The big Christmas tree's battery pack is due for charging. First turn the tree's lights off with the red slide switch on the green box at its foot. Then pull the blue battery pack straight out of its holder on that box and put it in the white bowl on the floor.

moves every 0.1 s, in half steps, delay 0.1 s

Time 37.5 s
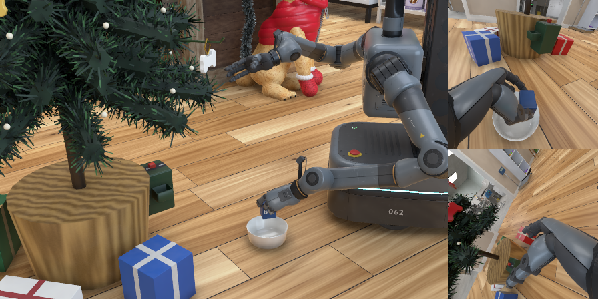C524 R511630720441513420425528560096t517487622i529606624m506607625r482607621e621644799 L529721627479574564592493538024t517481624i526426625m506455563r486458557e642659572

hold
hold
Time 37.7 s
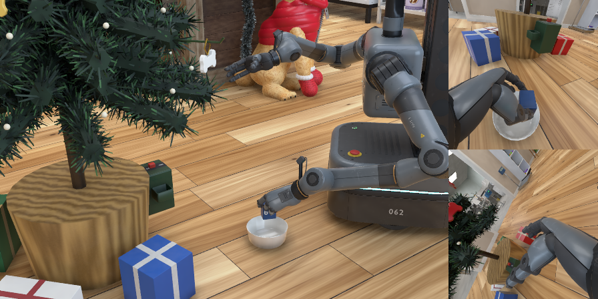C524 R511630720441513420425528560096t517487622i529606624m506607625r482607621e621644799 L530721627479574564592493538024t517481624i526426625m506455563r486458557e642659572

hold
L498514499
L497530498
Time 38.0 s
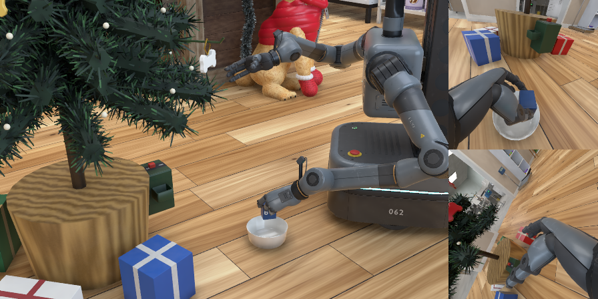C524 R511630720441513420425528560096t517487622i529606624m506607625r482607621e621644799 L530721627479574564592493538024t517481624i526426625m506455563r486458557e642659572

L495542497
L495548497
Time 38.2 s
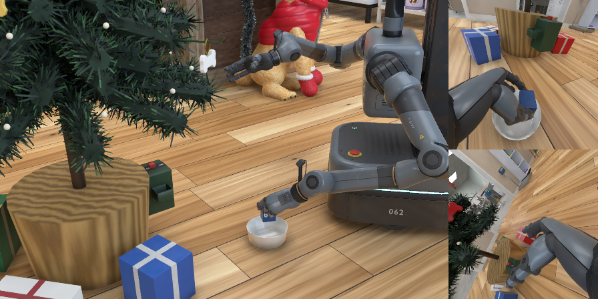C524 R511630720441513420425528560096t517487622i529606624m506607625r482607621e621644799 L529724626479574564592493538024t517481624i526426625m506455563r486458557e642660574

L495550497
L495548497
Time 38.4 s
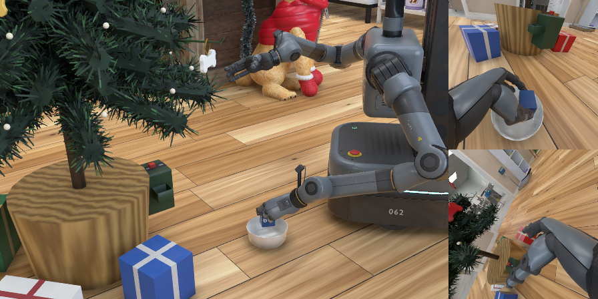C524 R511630720441513420425528560096t517487622i529606624m506607625r482607621e621644799 L529730626479574564592493538024t517481624i526426625m506455563r486458557e641663576

L497536498
L498524499
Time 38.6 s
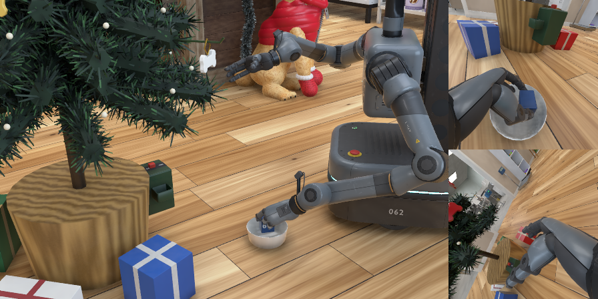C524 R511630720441513420425528560096t517487622i529606624m506607625r482607621e621644799 L528735626479574564592493538024t517481624i526426625m506455563r486458557e640665578

L498516499
L500512500
